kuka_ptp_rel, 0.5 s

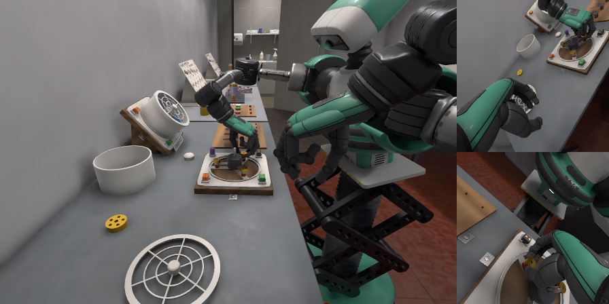R joints 110 21 -98 87 133 -97 -109, 406 -16 906, 0 0 -100, -100 7 0, 13, tips 15 33 123, 23 61 125, 6 62 124, -9 40 60, -21 40 54. L joints 109 108 -67 125 116 -79 -13, 366 357 1049, 0 -1 -100, -82 58 0, 24, tips 15 -27 124, 24 -67 125, 6 -66 125, -10 -41 66, -21 -39 60. Torso joints 180. Camera 523 656 1237, -9 -90 -43, -99 11 -1

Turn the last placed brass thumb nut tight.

R: PTP_REL {A1 8.70, A2 20.34, A3 -8.33, A4 23.52, A5 -5.76, A6 40.56, A7 54.68}
R: GRIP(0.0)
R: SET_thumb({thumb_x 0.1, thumb_y 0.7, thumb_z 0.3})
R: SET_index({index_x -0.4, index_y -0.3, index_z 0.2})
R: SET_middle({middle_x 0.3, middle_y -1.4, middle_z -0.2})
R: SET_ring({ring_x -0.9, ring_y 1.9, ring_z -2.0})
R: SET_little({little_x -0.6, little_y 0.8, little_z -1.9})
L: PTP_REL {A1 0.03, A2 -0.06, A3 0.04, A4 -0.24, A5 0.07, A6 -0.10, A7 -0.13}
L: GRIP(24.3)
SET_torso({t1 -0.8})
